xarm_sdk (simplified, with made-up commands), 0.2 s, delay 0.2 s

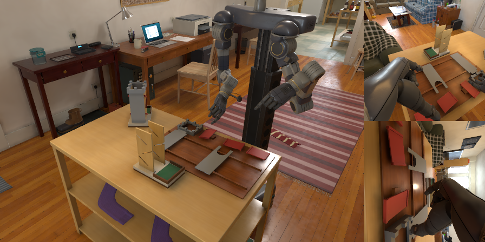R 377 46 109, 57 -29 -77, 54 84 8, 53, tips 15 0 125, 15 93 126, 6 44 74, -10 40 66, -21 39 59. L 340 335 302, 5 -57 -82, -100 -9 0, 71, tips 15 13 123, 15 -104 124, 7 -43 74, -10 -40 66, -21 -39 59. Base. Camera 1285 977 839, -52 -69 -50, -80 60 0
right.set_servo_cartesian([377.3, 45.8, 109.1, 174.1, 39.6, 143.5])
right.set_gripper_position(468)
right.move_thumb(15.1, 0.5, 124.5)
right.move_index(15.2, 93.1, 125.6)
right.move_middle(6.0, 43.6, 74.1)
right.move_ring(-9.8, 39.9, 66.4)
right.move_little(-21.1, 39.2, 59.5)
left.set_servo_cartesian([339.8, 335.4, 301.9, -180.0, -35.2, -84.7])
left.set_gripper_position(629)
left.move_thumb(14.7, 12.7, 122.8)
left.move_index(15.4, -103.6, 124.4)
left.move_middle(6.6, -43.2, 74.0)
left.move_ring(-10.2, -40.4, 65.8)
left.move_little(-21.2, -39.3, 59.5)
base.move(0.0, 0.0, 0.0)

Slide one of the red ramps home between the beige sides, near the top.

right.set_servo_cartesian([367.8, 24.5, 114.1, 171.2, 40.6, 159.5])
right.move_thumb(15.2, 0.6, 124.5)
right.move_index(15.3, 93.2, 125.6)
right.move_ring(-9.8, 40.0, 66.5)
right.move_little(-20.8, 39.2, 59.5)
left.set_servo_cartesian([340.4, 335.9, 301.4, -180.0, -35.2, -84.7])
left.set_gripper_position(632)
left.move_thumb(14.7, 12.7, 123.0)
left.move_index(15.4, -105.7, 123.6)
left.move_middle(6.6, -43.3, 74.2)
left.move_ring(-10.3, -40.3, 65.8)
left.move_little(-21.5, -39.4, 58.8)
base.move(0.1, -0.1, 0.0)
